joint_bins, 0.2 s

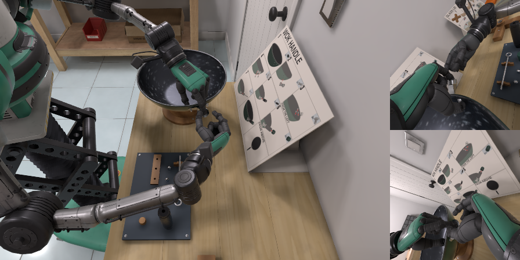R joints 4 28 7 96 104 -57 28, 497 -202 175, 3 100 4, 96 -2 -27, 16, tips 16 25 124, 16 69 125, 6 43 74, -10 40 66, -21 39 59. L joints 69 19 -78 94 55 -46 15, 476 -150 154, 11 -20 -97, -47 85 -23, 32, tips 14 -13 125, 15 -75 125, 6 -45 63, -10 -43 56, -22 -41 51. Torso joints 304. Base. Camera 341 -603 646, 17 60 -78, 96 -29 -1

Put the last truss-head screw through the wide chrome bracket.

133 135 131 122 133 112 111 58 127 126 128 127 131 128 128 128 128 128 128 128 128 128 128 128 128 128 128 128 128 128 47 128 128 128 128 128 128 128 128 128 128 128 128 128 128 128 128 128 128 128
